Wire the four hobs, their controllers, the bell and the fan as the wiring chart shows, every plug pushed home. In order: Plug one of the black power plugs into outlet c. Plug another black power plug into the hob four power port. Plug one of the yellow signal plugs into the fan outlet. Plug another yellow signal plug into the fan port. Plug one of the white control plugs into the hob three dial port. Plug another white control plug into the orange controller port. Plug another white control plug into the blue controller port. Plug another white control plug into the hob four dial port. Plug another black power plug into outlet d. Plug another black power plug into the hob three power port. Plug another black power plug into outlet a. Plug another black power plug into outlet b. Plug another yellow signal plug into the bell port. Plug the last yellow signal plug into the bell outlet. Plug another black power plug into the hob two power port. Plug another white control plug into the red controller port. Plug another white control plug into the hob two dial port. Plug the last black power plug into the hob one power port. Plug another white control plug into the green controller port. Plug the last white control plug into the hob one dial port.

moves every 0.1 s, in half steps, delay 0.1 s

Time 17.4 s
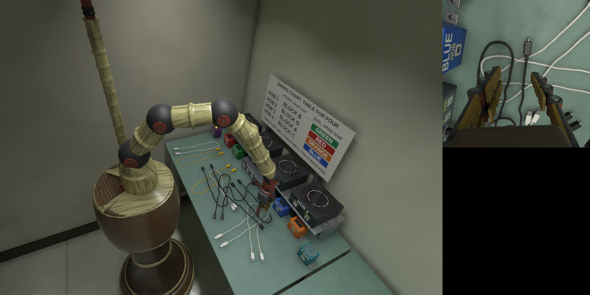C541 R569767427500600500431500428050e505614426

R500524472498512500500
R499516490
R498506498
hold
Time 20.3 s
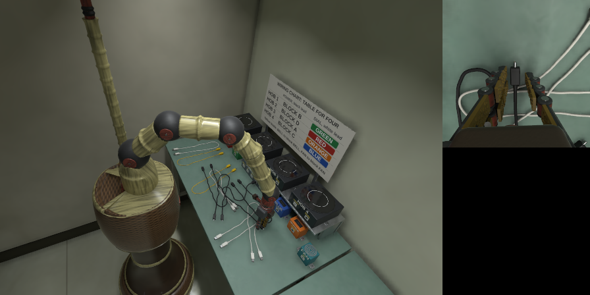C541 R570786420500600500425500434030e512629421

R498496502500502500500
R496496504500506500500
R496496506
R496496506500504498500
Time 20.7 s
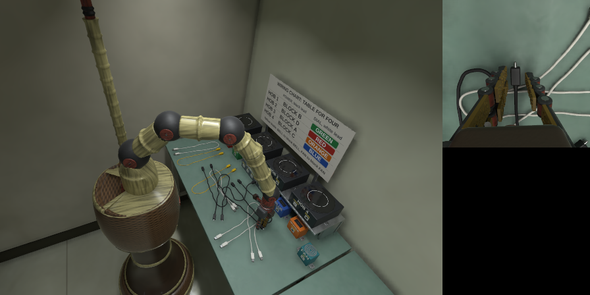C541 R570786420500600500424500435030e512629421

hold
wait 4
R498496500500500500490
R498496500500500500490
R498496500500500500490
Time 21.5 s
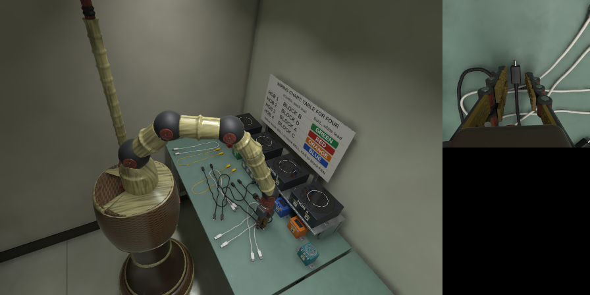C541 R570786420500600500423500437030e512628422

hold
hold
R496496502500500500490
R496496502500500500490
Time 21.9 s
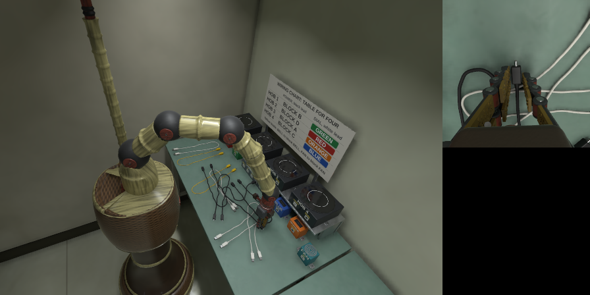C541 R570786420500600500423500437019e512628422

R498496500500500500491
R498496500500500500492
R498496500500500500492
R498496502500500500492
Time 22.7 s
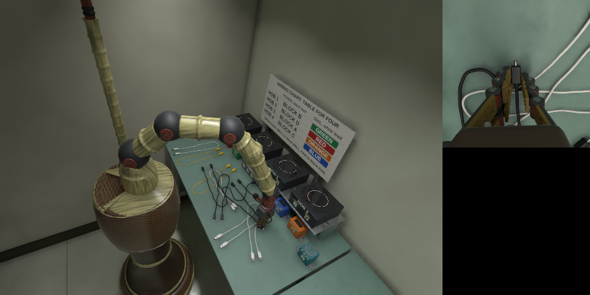C541 R570786420500600499423500437015e512628422

R535470455485500485500
R542466445477500482500
R542460443472500478500
R535450455472500478500
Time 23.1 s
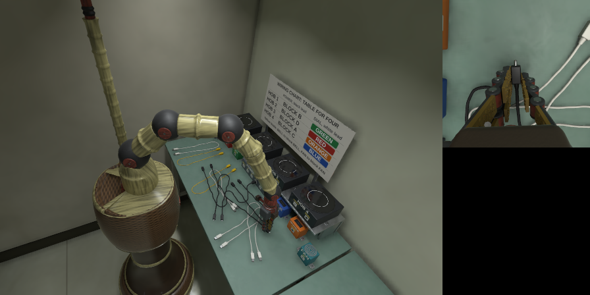C541 R578779410511599487423500436015e509624421

R522438472472500478500
R513438487479498483500
R504448498489496493500
R502458506500486500500
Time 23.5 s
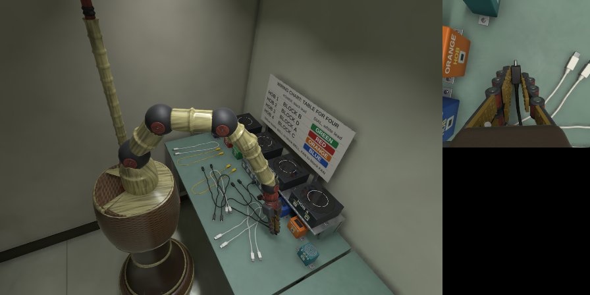C541 R583768404524593472424500436015e502619424

R505460518504468506500
R510460523507454508500
R512464525507450510500
R512470525507448510500
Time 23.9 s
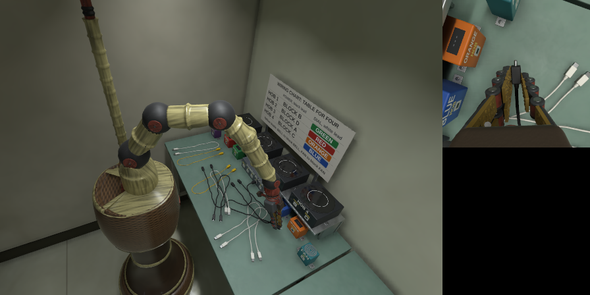C541 R585760408526595481442500419015e502611422

R512472527505446512500
R514472529505442512500
R516474529505440514500
R518474531503434516500
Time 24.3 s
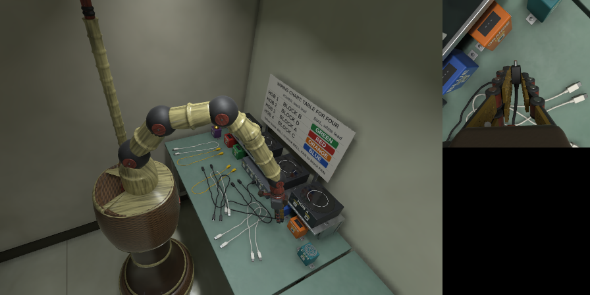C541 R588755414523597494478499402015e504608420

R522472535501430516500
R525472536499434514500
R525476536499442512500
R526482532499456508500
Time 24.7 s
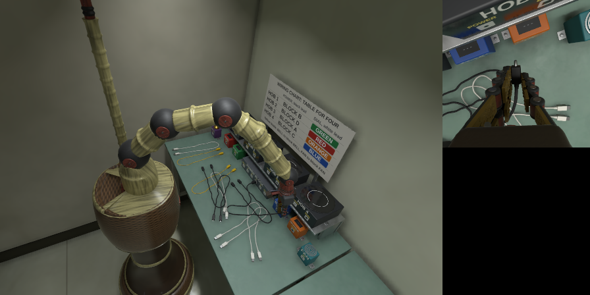C541 R594750420512599503526500403015e508610421

R528488526498470506500
R525494520498484502500
R523494514500494500500
R513496509
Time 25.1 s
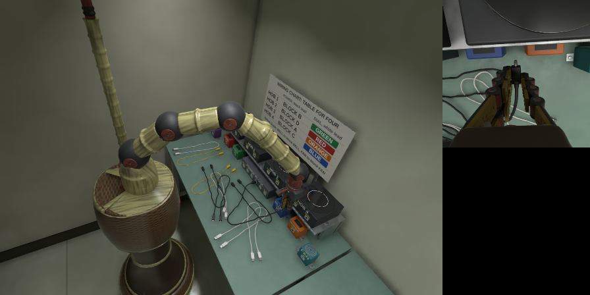C541 R600749426507600504544500410015e511615423

hold
hold
hold
hold
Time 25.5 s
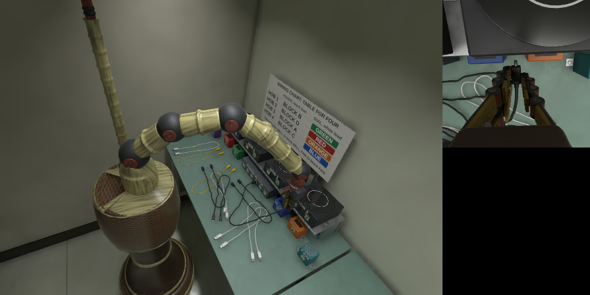C541 R601749426508600504544500410015e511615423

R498496502
R504496506500498500500
R513496511
R519498515
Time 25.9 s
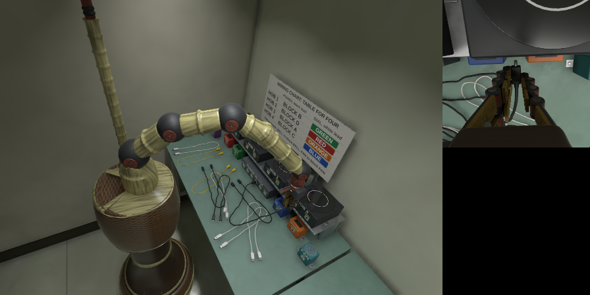C541 R603749427507600504545501411015e512617424

R521496513
R513496509
hold
hold
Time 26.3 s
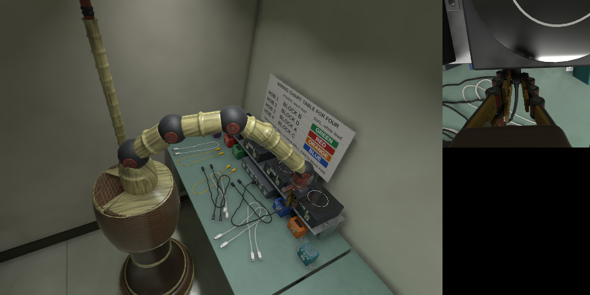C541 R605749428507600504545501411015e514619425

hold
R513498507
R519498511
R519498511
hold
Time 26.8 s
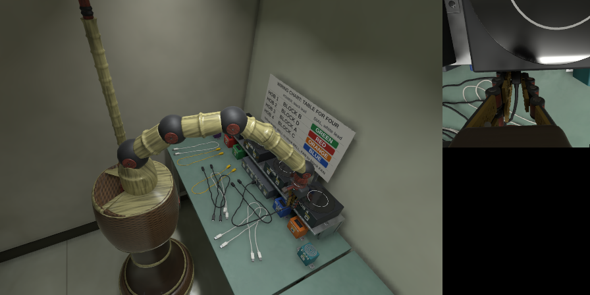C541 R606749429506600504545501411015e515621425

R511498507502500496500
hold
hold
R502498502
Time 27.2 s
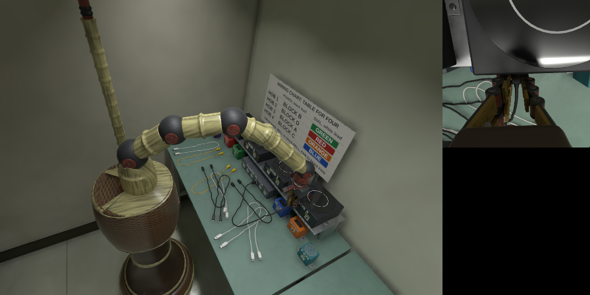C541 R606749429506600504545501411015e515621425

R494498498
hold
hold
R494496500500500500535
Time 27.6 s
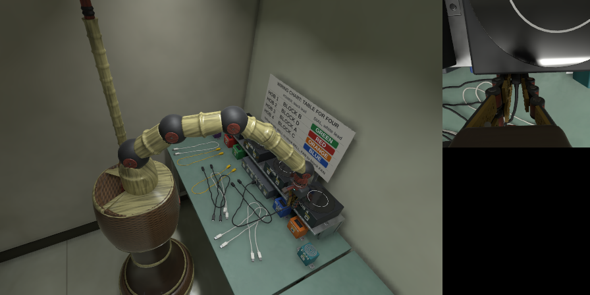C541 R606749429508600505545501411015e514619425

hold
hold
hold
hold
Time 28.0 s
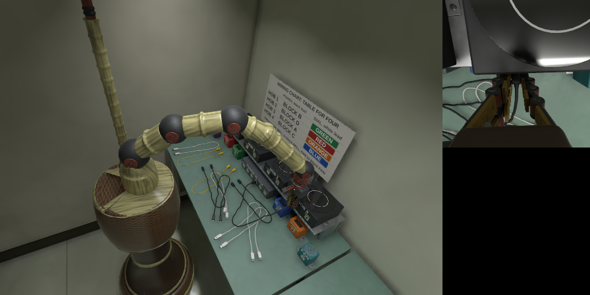C541 R606749429508600505545501411015e514619425

hold
hold
hold
hold
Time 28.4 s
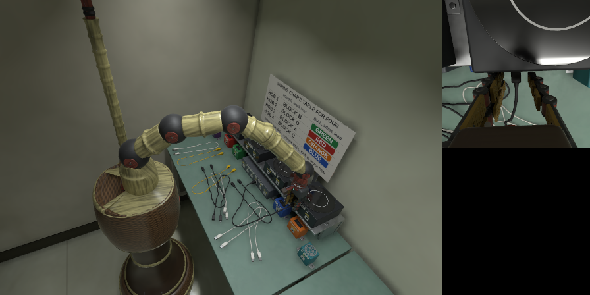C541 R606749429507600505545501411048e514619425

hold
R496494500
R496480500
R492464503
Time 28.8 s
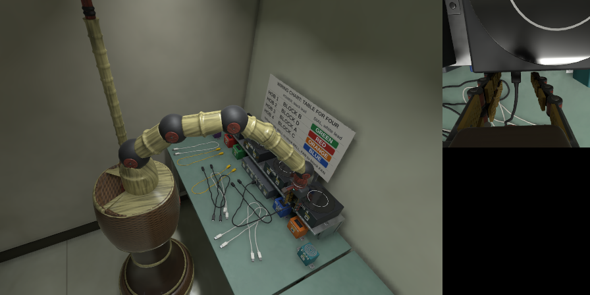C541 R606748429507600505545501411050e513618424

R479456519500498500500
R463462539500496500500
R446470562498494500500
R433480579498492502500
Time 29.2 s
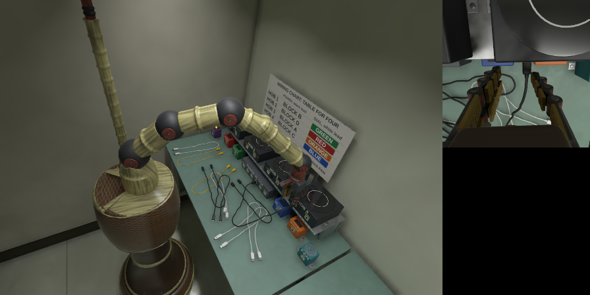C541 R599740436508600505547501412050e508609428

R430490589500492502500
R428498587500492502500
R430504585500490502500
R430508585500488502500
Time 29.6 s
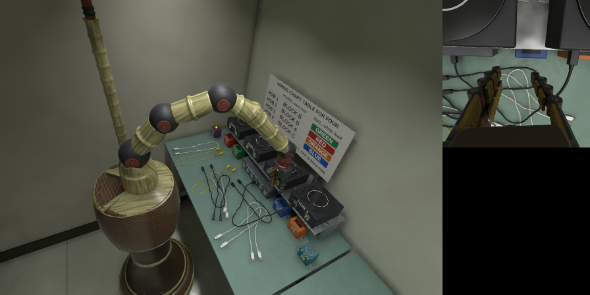C541 R584740454507600504553500415050e500602438

R430510585500488502500
R430512585500488502500
R430514585500488502500
R430516583500488502500
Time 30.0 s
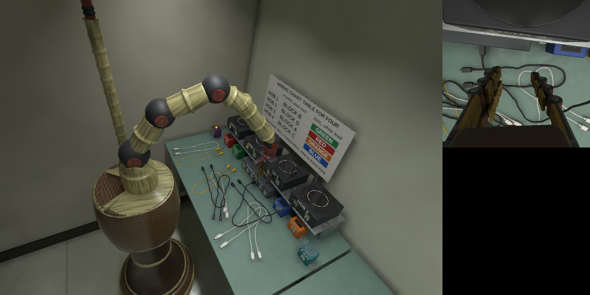C541 R571743471506600504559500419050e496599446

R432520583500488502500
R434522583500488502500
R431524581500488502500
R431526581500488502500
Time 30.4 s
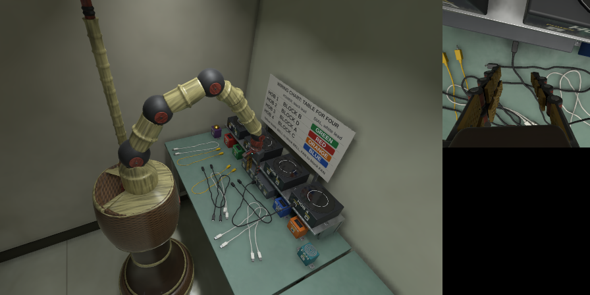C541 R555749491504600503567499426050e490599459

R433528579500488502500
R433532579500488502500
R433534579500490502500
R435536579502492502500
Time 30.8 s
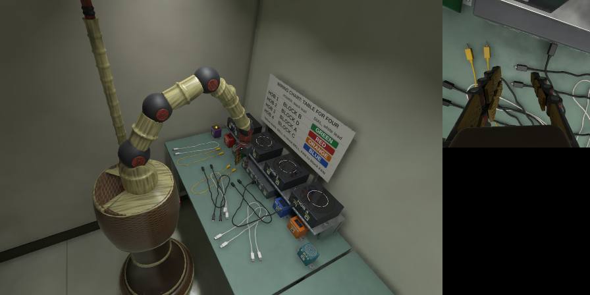C541 R541756509503600502573499431050e486603471

R437540577502492502500
R439544570500492502500
R448546562500492500500
R457544549502494500500
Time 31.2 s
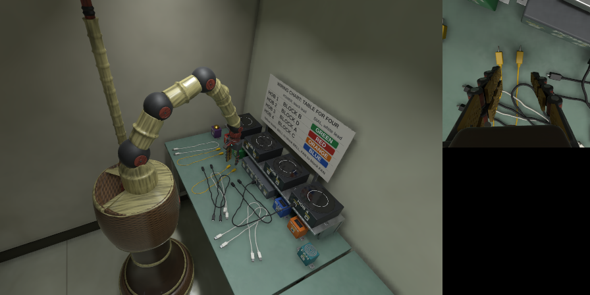C541 R529766524502600501577499436050e482610483

R474536530
R489526513
R496512502
R498502498
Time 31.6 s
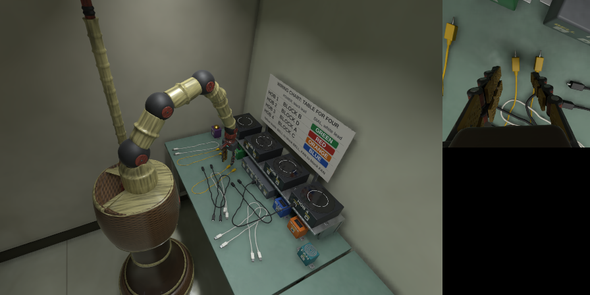C541 R525773529502600502577500437050e482615487

hold
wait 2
R498496496
R500496494
hold
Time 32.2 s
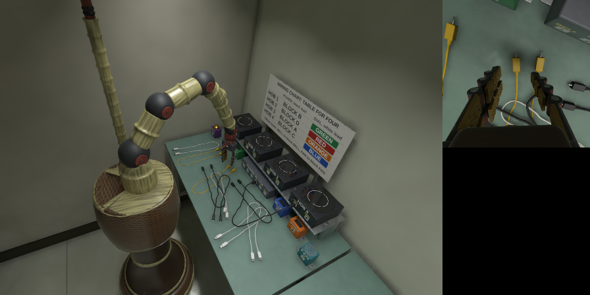C541 R525773529502600503577500437050e482615487

hold
hold
R500514500500500500480
R500532502500502500500
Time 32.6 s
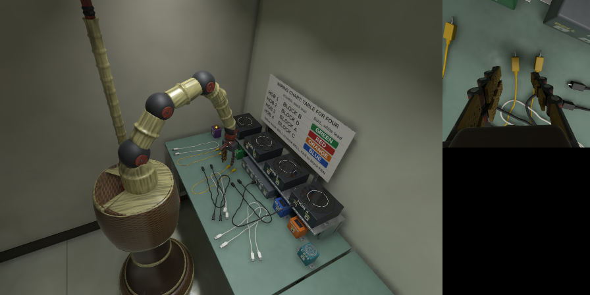C541 R526773528502600503577500437050e483616487

R500546500502504500500
R500548500
R500540498
R500526498
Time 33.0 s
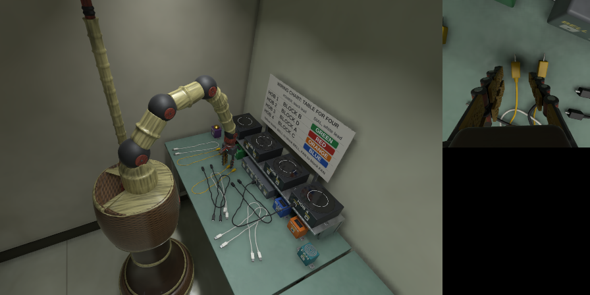C541 R526783529502600503576500435035e486624490

R498510496
hold
Re511504515
hold
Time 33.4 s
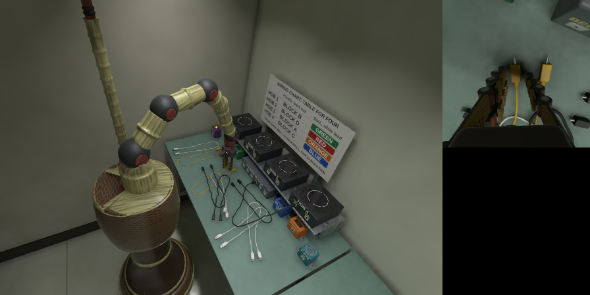C541 R526786529502600503576500435030e486625491

hold
R500498498500500500470
hold
R498496498
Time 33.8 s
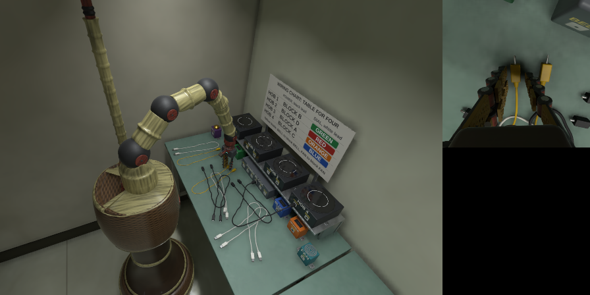C541 R526786529502600503576500435030e487625491

hold
hold
hold
hold
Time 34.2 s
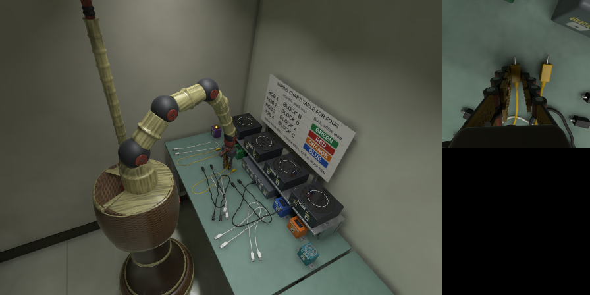C541 R526786529502600503576500435016e487625491

hold
hold
hold
R500494498
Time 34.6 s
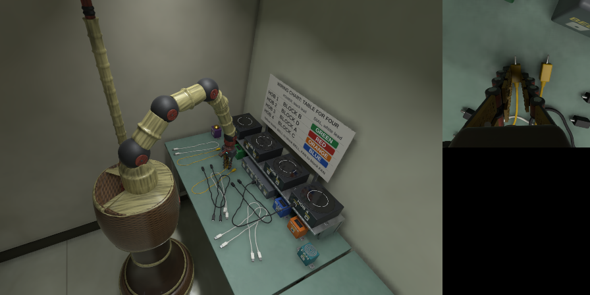C541 R526786529502600503576500435015e487625491

R500478498
R498454496
R493422492
R489398487500502500500
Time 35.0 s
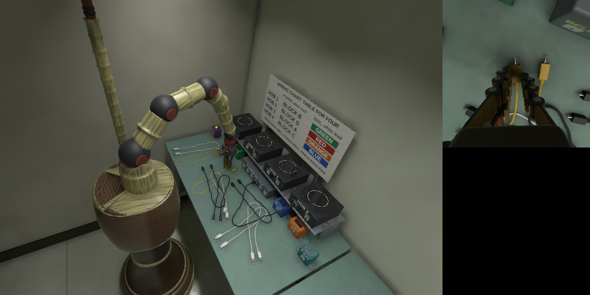C541 R526780529502600503576500435015e484617488

R483380481498508500500
R476374474498512502500
R472372470498516502500
R472374468496520504500
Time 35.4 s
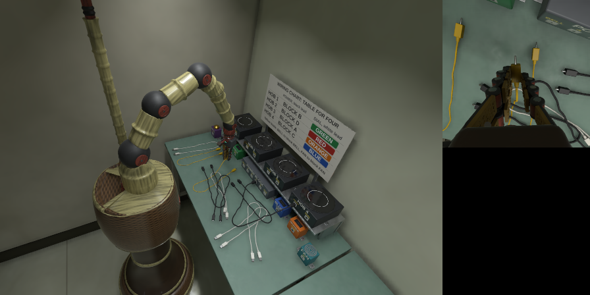C541 R523759526503600503573500432015e477602482

R472372468496524504500
R472372470496526504500
R476370476498526504500
R483368481498524504500
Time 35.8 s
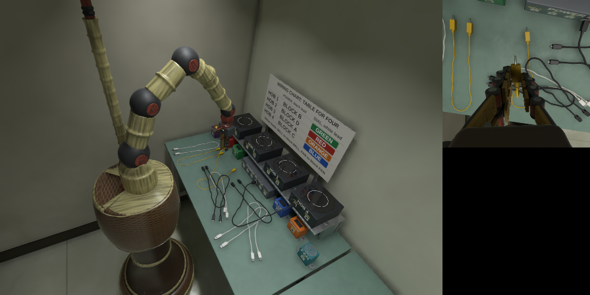C541 R516729519502600502559500419015e461580467

R491366489496522504500
R496366494496520504500
R500366498498514502500
R500366498498508502500
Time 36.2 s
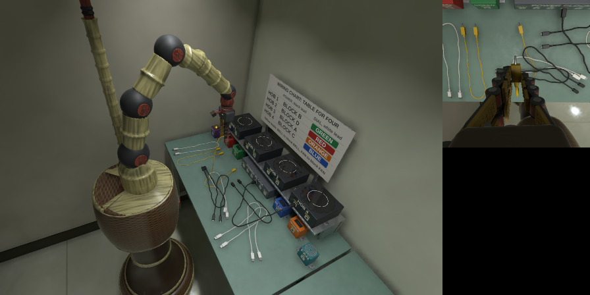C541 R515705517501600501547500412015e453572459

R498364496
R498362496
R500364498
R500364498
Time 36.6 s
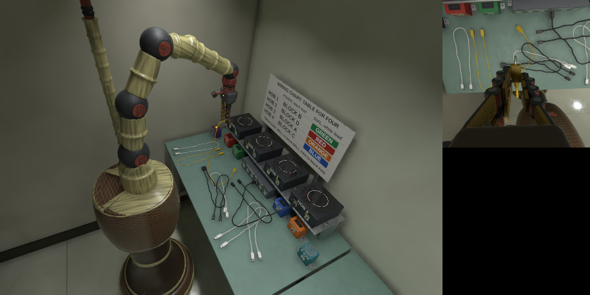C541 R514673517500600500544500410015e442564449

R500366498
R500366498500500500500
R498370498
R498376496
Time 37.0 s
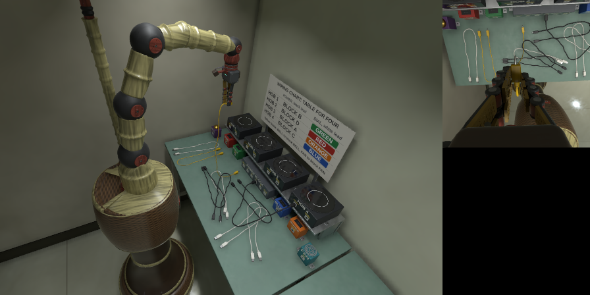C541 R515649517501600500544500410015e438562446

R498392496500500500500
R500406498502500500500
R500416498
R500422498502500498500
